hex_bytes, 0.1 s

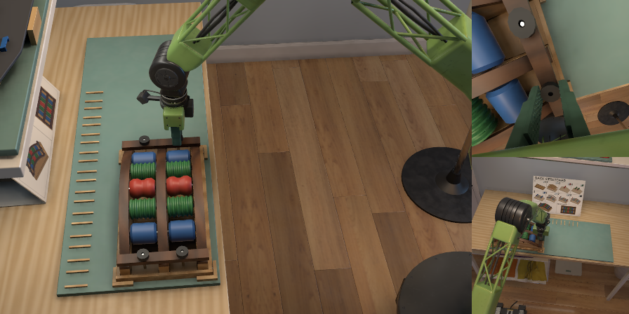R -135 1142 1127, 0 100 0, -1 0 100, 26. Base. Camera 2001, 1 73 68, 100 -1 0

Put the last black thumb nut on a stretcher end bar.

7FC8057FA8087F57A0A81800800800
